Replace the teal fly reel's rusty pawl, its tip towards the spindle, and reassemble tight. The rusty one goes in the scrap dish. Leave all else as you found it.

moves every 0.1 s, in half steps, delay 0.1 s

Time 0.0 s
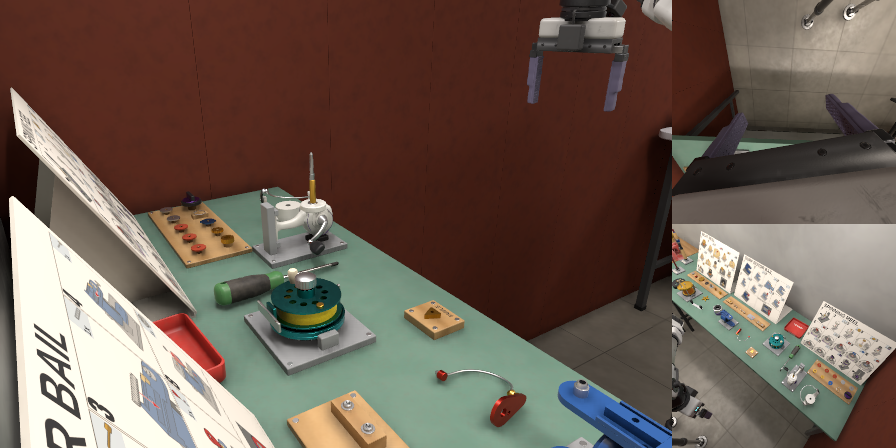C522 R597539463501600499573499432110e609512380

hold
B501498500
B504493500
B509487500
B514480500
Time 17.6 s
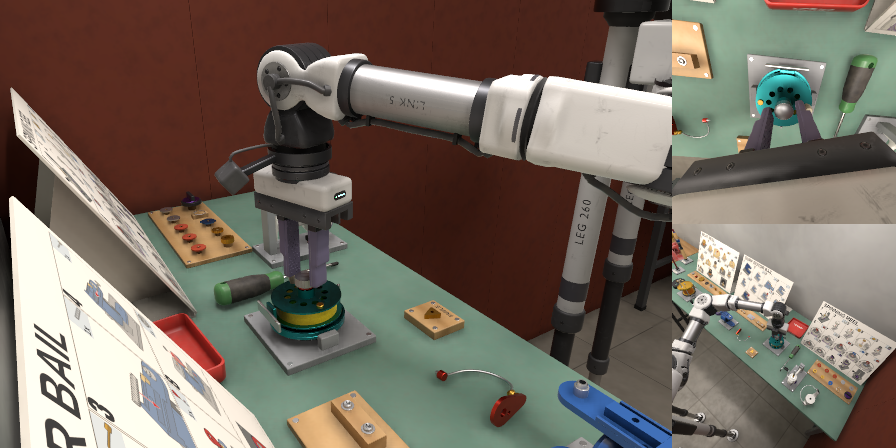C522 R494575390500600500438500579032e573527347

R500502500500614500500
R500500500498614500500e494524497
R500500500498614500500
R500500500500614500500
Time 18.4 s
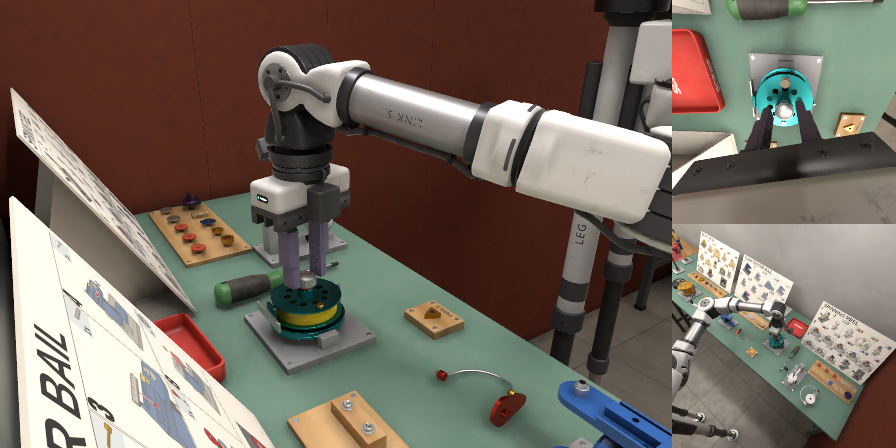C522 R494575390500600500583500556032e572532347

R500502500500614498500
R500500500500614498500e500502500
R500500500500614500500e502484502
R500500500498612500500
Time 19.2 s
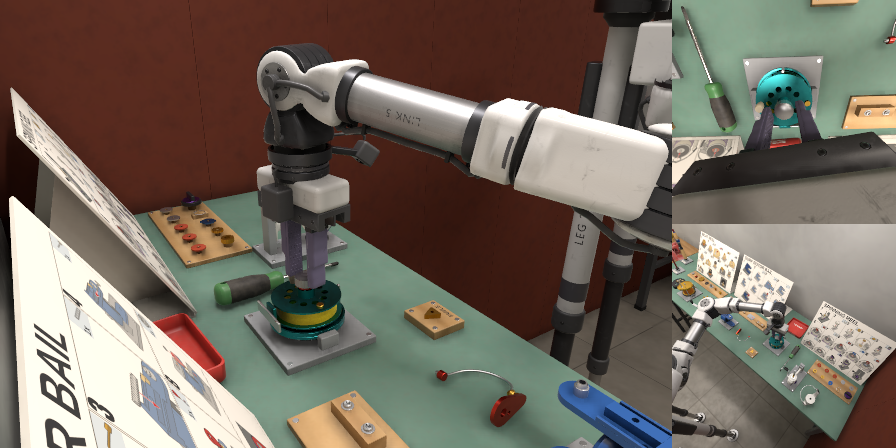C522 R494575390500600500559500419032e571534347

R500500500498614500500
R500500500500608500484
R500500500500576500500
R500500500500542500500
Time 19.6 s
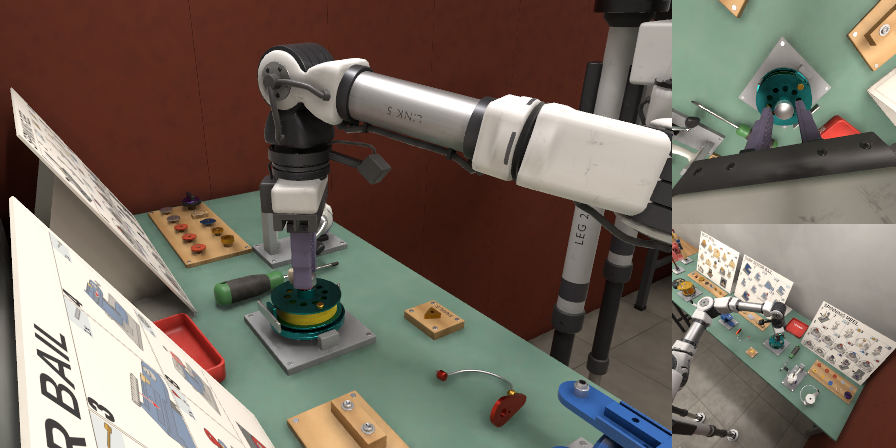C522 R494575390500600500482500402032e572533347

R500500500500518500500
hold
hold
hold
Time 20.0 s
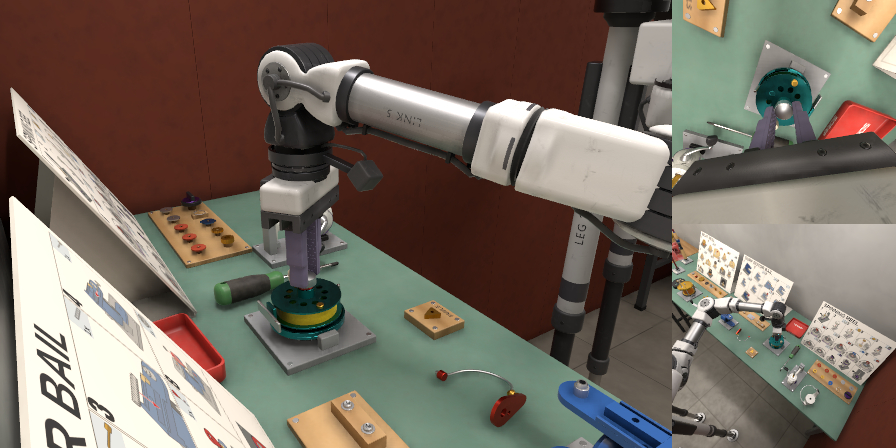C522 R494575390500600500463500407024e571533347

hold
R500500500500454500500
R500500500500408500500
R500500500500388500500
R500500500500388500500
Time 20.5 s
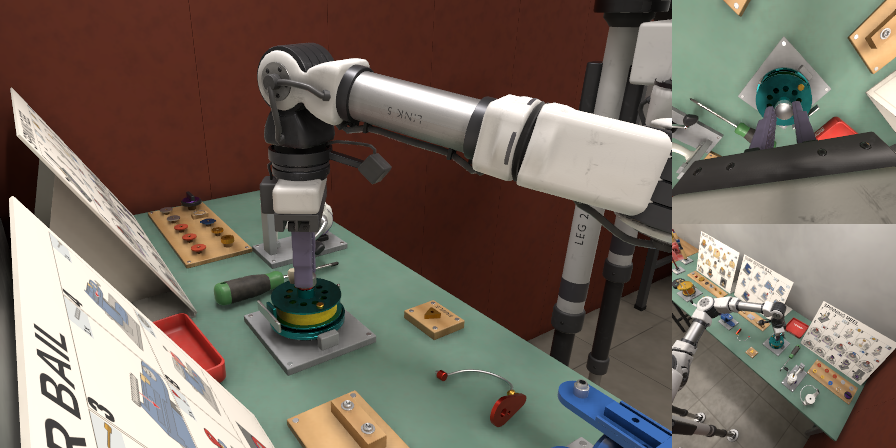C522 R494575390500600500504500400024e572532347

R500500500502388500500
R500500500502386500500
R500500500500386500500
R500500500500386500500
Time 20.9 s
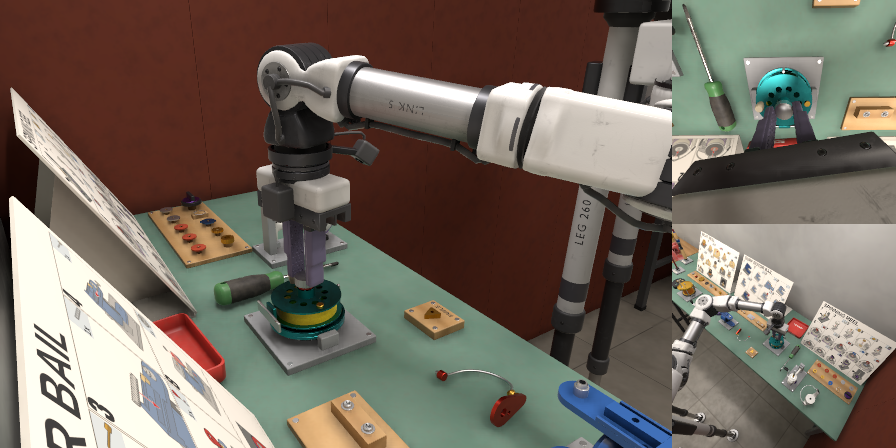C522 R494575390500600500576500435024e572528347

R498500500502386500500
R500500500502386502500
R498500500500388502500
R500500500500388500500
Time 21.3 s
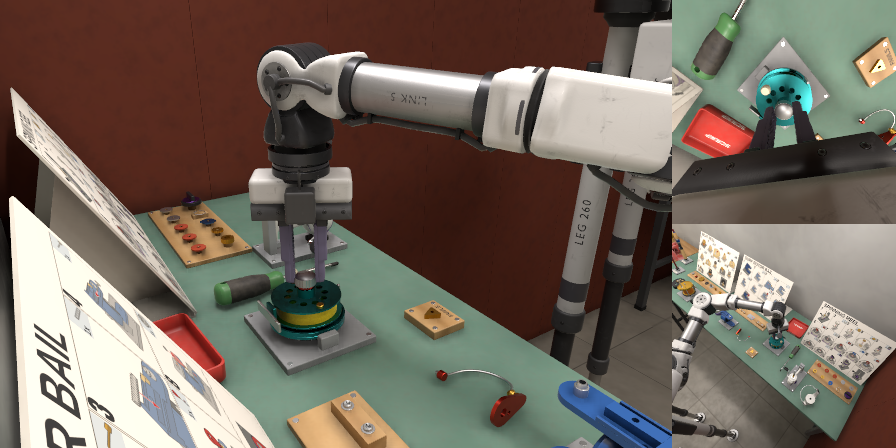C522 R494575390500600500599500511024e573524348

R498500500502386500500
R500500500502386500500e502486504
R500500500500386500500e502496500
R500500500500386500500
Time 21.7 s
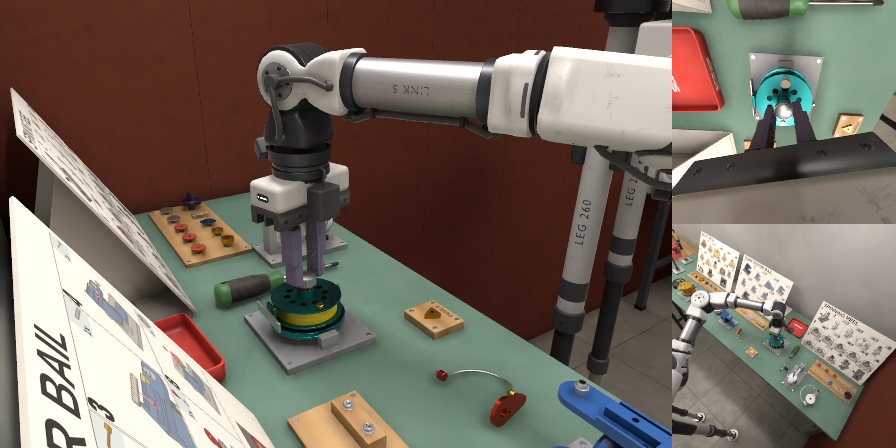C522 R494575390500600500560500580024e574520349

R500500500500386500500e502498500
R498500500500386502500e500506498
R498500500500388502500
R500500500502386502500e500504498
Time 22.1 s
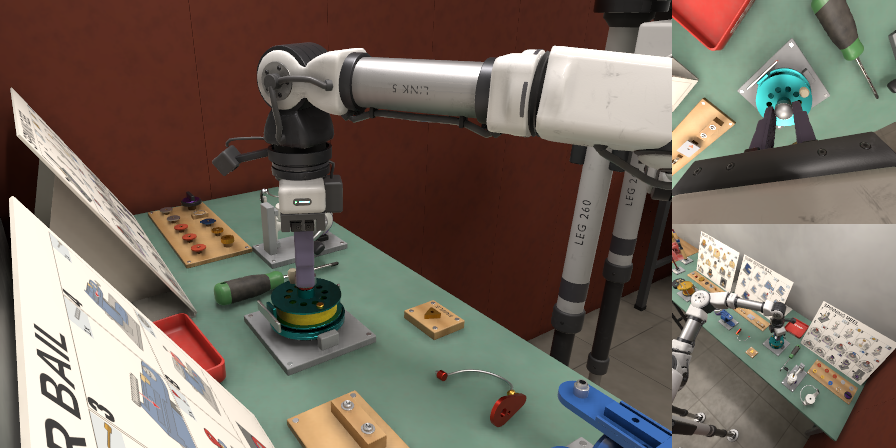C522 R494575390500600500482500598024e574520349

R500500500502386500500
R500500500502386500500e502492502
R500500500500386500500e500504498
R498500500500386500500e498508498
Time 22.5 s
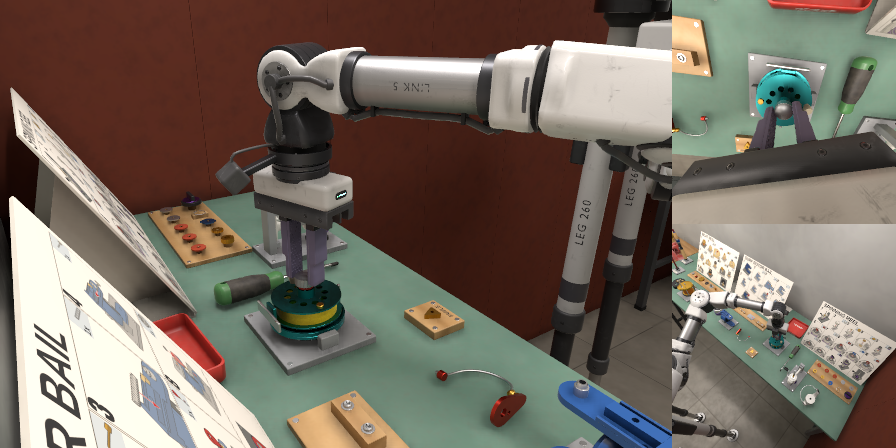C522 R494575390500600500416500554024e575518350

R498500500502388500500
R498500500502388502500e500500500
R500500500500386502500e500502498
R500500500500392500510
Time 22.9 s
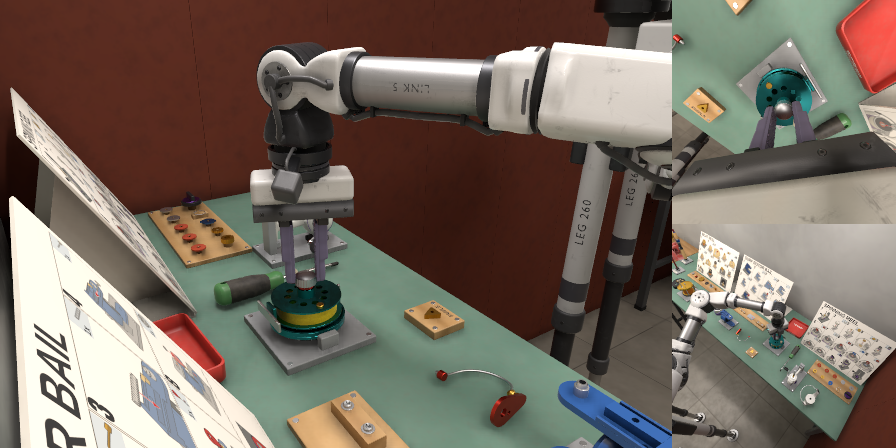C522 R494575390500600500403500476024e574519350

R498500500500422500508
R498500500500464502500
R498500500500528502500
R500500500500582500500
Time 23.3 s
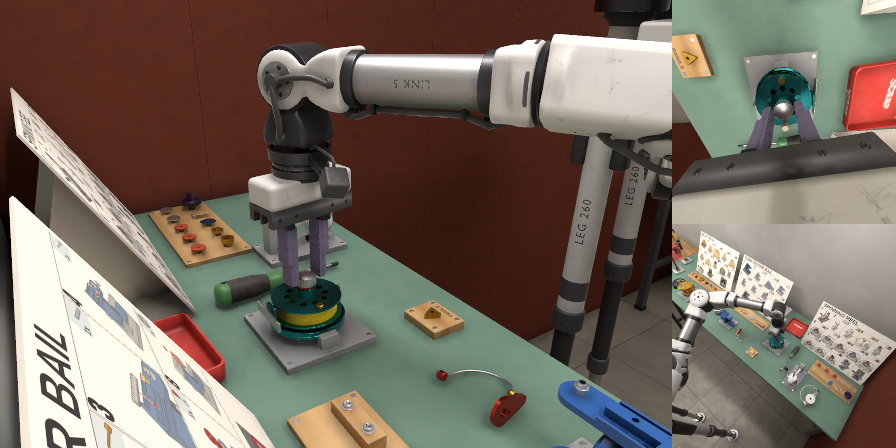C522 R494575390500600500422500437033e575517350

R500500500500608500500
R500500500498612500500
R500500500498614500500e495530494
R500500500498614500500
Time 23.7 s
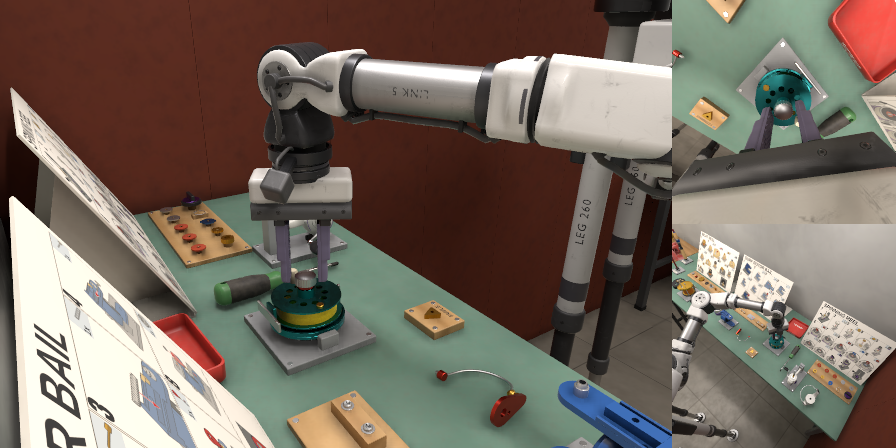C522 R494575390500600500400500508032e574521349

R500500500500614500500
R502500500498612500500
R500500500498612500500
R500502500498614498500
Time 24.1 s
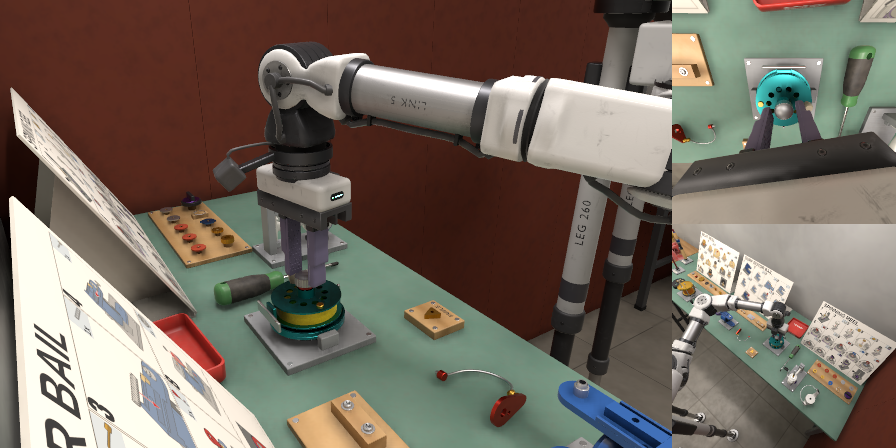C522 R494575390499600500438500578032e573527348

R500500500500614498500
R500500500500614500500
R500500500500614500500e496524496
R500500500500612500500
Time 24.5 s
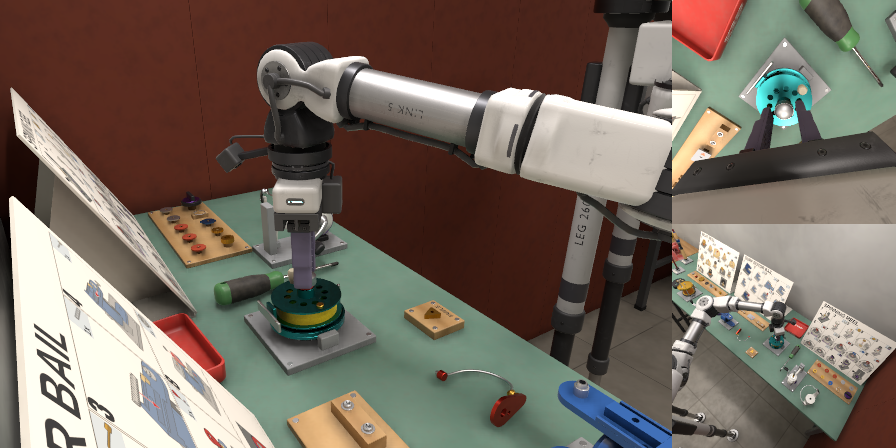C522 R494575390500600500516500599032e572530347

R500500500500612500500
R500500500498614500500e504490500
R500500500498614500500
R500500500498614500500
